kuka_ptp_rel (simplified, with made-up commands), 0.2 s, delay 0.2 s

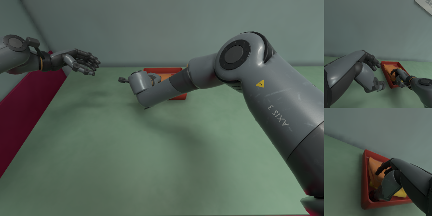R joints 102 12 -125 73 59 -57 133, 704 55 28, 25 2 -97, 88 -42 22, 33, tips 17 12 124, 27 80 125, 6 44 75, -13 40 66. L joints 46 88 -45 100 133 -34 22, 629 264 203, 0 -82 -57, -100 -1 1, 44, tips 17 -16 123, 26 -77 125, 6 -77 124, -15 -77 121. Torso joints 584. Base. Head 0 49. Camera 128 0 536, 66 0 -75, 0 -100 0

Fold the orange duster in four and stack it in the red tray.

R: PTP_REL {A1 -0.22, A2 0.31, A3 0.46, A4 -0.53, A5 1.09, A6 0.50, A7 -1.30}
R: GRIP(32.9)
R: SET_thumb({thumb_x 0.0, thumb_y 1.0, thumb_z -1.0})
L: GRIP(44.6)
